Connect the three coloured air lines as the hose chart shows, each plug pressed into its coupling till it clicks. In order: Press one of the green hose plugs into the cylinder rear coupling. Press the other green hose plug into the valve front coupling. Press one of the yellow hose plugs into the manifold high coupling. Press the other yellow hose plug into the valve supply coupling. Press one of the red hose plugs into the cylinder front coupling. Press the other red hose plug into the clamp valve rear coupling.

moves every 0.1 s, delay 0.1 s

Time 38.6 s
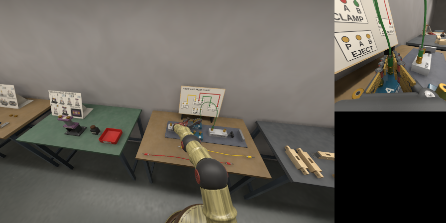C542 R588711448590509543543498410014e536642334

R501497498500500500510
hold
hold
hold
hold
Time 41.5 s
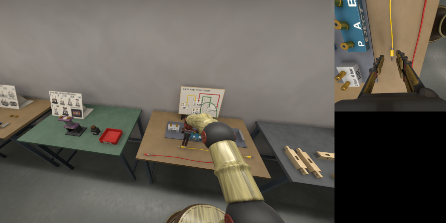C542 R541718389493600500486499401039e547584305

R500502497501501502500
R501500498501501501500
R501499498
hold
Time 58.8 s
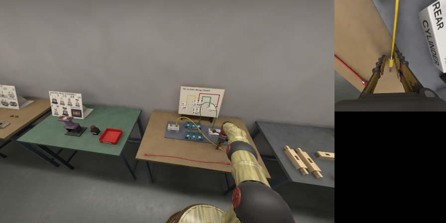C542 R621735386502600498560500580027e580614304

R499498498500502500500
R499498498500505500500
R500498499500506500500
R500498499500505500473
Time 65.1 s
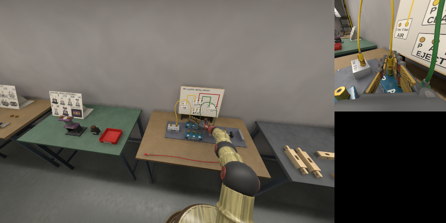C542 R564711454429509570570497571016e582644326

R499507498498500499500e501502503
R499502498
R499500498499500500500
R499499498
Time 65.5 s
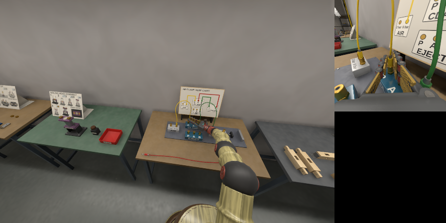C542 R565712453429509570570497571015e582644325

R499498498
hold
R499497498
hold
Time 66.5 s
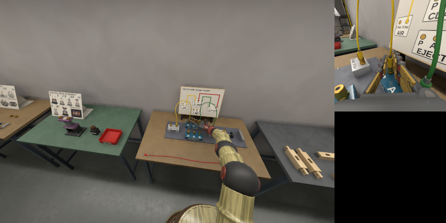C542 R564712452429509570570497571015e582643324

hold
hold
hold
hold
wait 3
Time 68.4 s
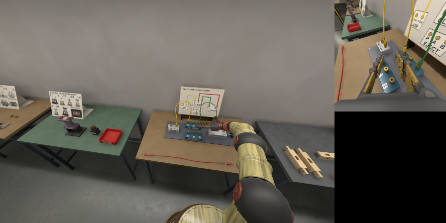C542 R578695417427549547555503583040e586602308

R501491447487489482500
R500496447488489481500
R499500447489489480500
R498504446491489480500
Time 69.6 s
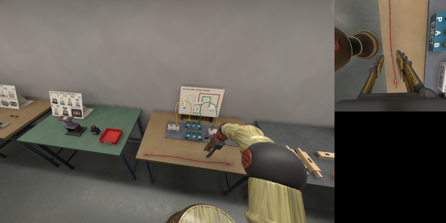C542 R580701351487599499517503598040e561568273

R506535468500488484500
R505529476500490488500
R504522484501492492500
R503513491501495494500
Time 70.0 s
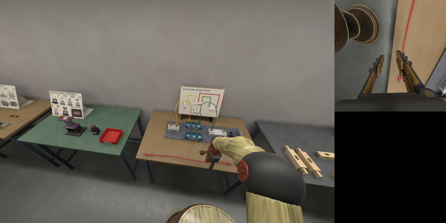C542 R582716337510599499499501600040e557571268

R501507494
R501503496500499498500
R501501498501499499500
hold
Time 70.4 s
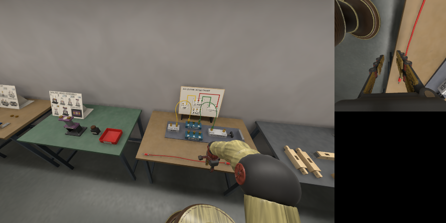C542 R583720335515599500496500600040e556572268

hold
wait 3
R501499499
hold
R501499498
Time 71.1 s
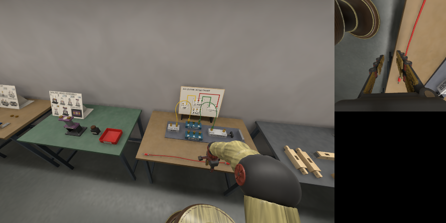C542 R583720335515599501495500600040e556572268

hold
R501499499
R502498500
R511493503e503501502
R521486506500501500500e506499502
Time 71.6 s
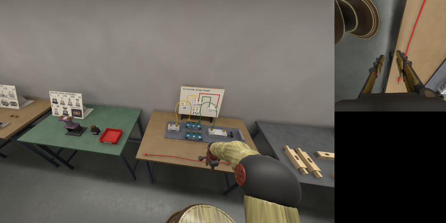C542 R583720335515599501495500600040e556572268

R532481509500503500500e511497504
R539479512499505501500e513497509
R543482514499505501500e516500512
R545485515500505500500e517503514
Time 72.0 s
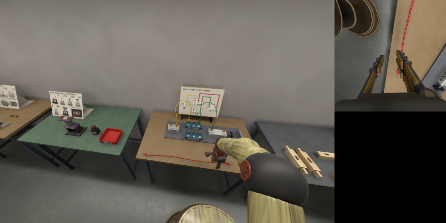C542 R596713339514599500500500600040e560571269

R546492514500505500500e520507518
R545500513500505500500e522511521
R540511512500505500500
R533518510501504500500
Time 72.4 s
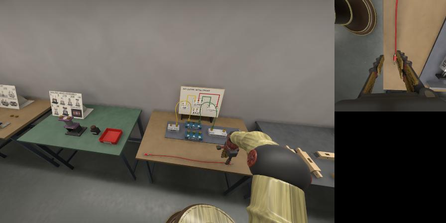C542 R616710345512599498507501600040e569573276

R523518507501503499500
R513514503501502499500
R505508501501501499500
R502504500
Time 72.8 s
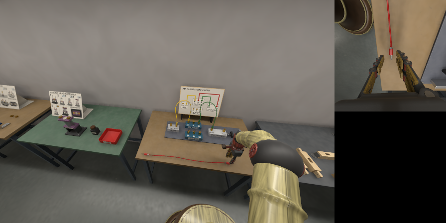C542 R627718348511599498512500599040e576580283

hold
R500501499
hold
hold
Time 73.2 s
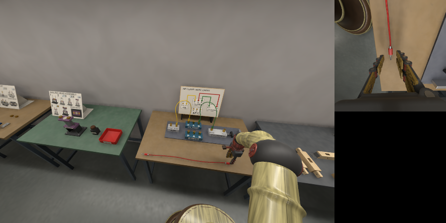C542 R628719348512599499513500599040e577580284

hold
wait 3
R498498499
hold
hold
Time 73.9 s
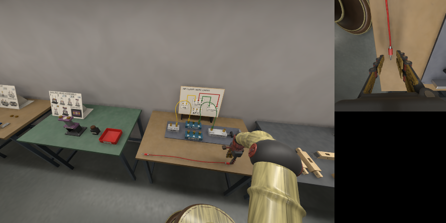C542 R628719348512599499513500599040e577580283

hold
R497505500500501500492
R496513500
R495517500
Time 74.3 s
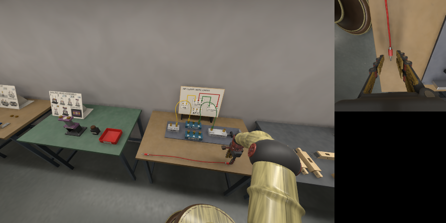C542 R627722349512599498513500599040e578582285

R495517501
R496515500
R497513499501500500490
R498510499
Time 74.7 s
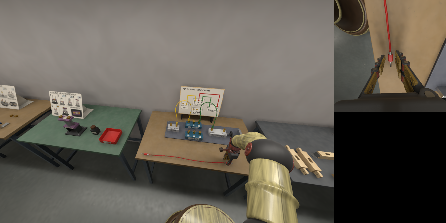C542 R626730349512599498513500599028e579586288

R499509498500500500500
R499507499
R499505500500500500472
R499503500
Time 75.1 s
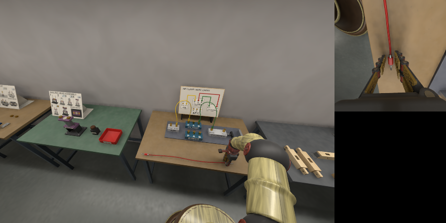C542 R625734349512599498513500599024e579588289

R499502499
hold
hold
hold
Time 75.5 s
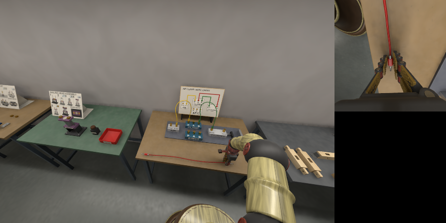C542 R626734349512599498513500599016e580589290

R500486501500501501500
R500471503501504503500
R501462504501508507500
R501461503501511511500
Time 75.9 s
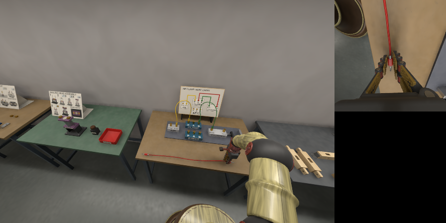C542 R626727350509600499518500598016e579585288

R501462505502513513500
R501463507503513514500
R502464508504513514500
R503465510504513514500
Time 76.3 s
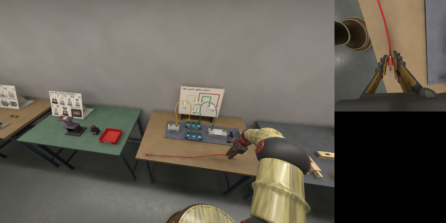C542 R626711353490599503536501593016e582579285

R503466513505512514500
R504467516506511515500
R506469519507511515500
R507472521508511514500
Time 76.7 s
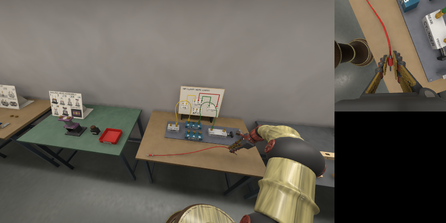C542 R629696360469594516553503585016e589577283

R508476524509511513500
R509479526510511513500
R509482528510511513500
R510485529511511513500
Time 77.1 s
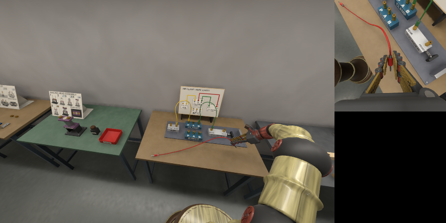C542 R632688370457585532564503577016e594578284

R510488530512510512500
R511492529512510512500
R511494530513511511500
R511496530514511511500
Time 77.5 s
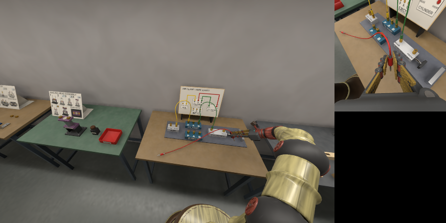C542 R637685384449569551574504567016e602585286

R510498530514510510500
R510501530514510509500
R509503529514511509500
R508505529515511509500
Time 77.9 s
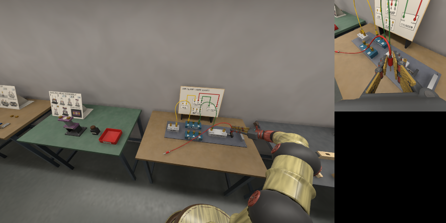C542 R643685399450547573583503555016e609597290

R508507528516511508500
R506510527516511507500
R505514525515511507500
R503516523514511506500
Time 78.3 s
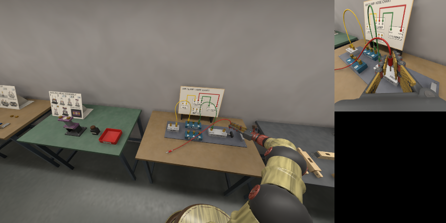C542 R646689409457526586590501545016e611607293

R502518520511509504500
R500518516507506502500
R499513510504503501500
R499507505
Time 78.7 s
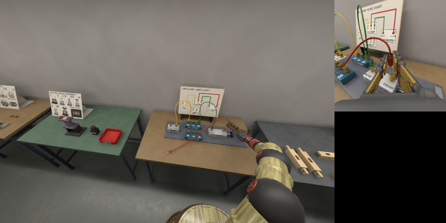C542 R647697418465512593594501535016e612620298

R499502502
R498500500
R498499500
hold
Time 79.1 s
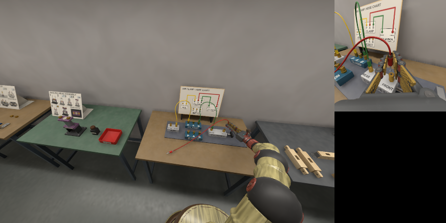C542 R647699419465511593594500535016e612624299

hold
hold
R499501499
R499505500501500499500
R499507500501500498500
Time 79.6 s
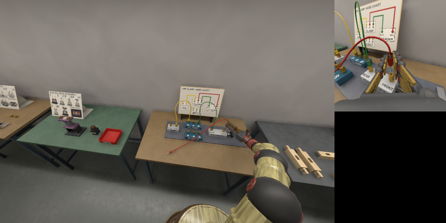C542 R648700419465511593594500535016e613625300

R498506500501500498500
R498506499
R498506499
R499506499
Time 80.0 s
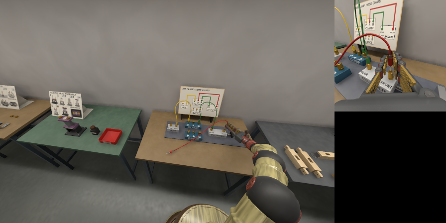C542 R647704420465511593594498535016e613628300

R499509499
R499508500
R499508499
R498512499
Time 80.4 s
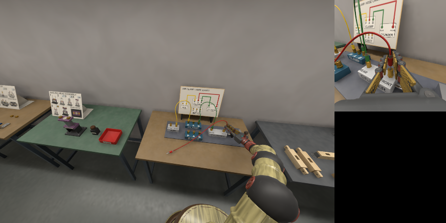C542 R648707420465510593594498535016e614631302

R498514499
R498514499498501499500
R498518500496501499500
R498519500
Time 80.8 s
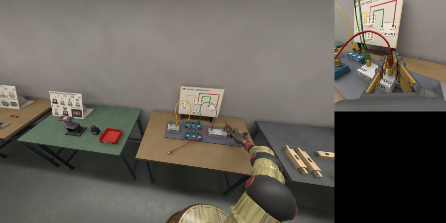C542 R648709421466509593594497535016e615634304

R498519500
R498509500
R498502500498501499500
R498500500
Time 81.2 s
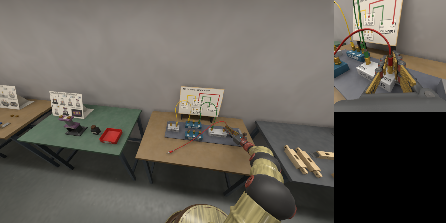C542 R648711421465510593594498535016e615635303

R499499500500500500500
R499498499
Re493510494
Re493510495
